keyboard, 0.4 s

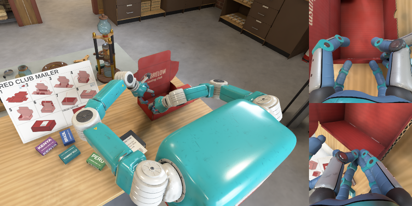R 47 779 724, -50 78 37, 0 43 -90, 0, tips 0 -9 125, 7 0 128, 0 -2 116, -9 0 125. L 17 741 782, 53 78 34, 84 -44 -30, 54, tips 0 34 123, 33 0 123, 0 -34 123, -34 0 123. Base. Camera 861, 5 71 70, 100 -8 0

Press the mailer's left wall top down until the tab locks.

L> d14 r4 w16 i14 l22
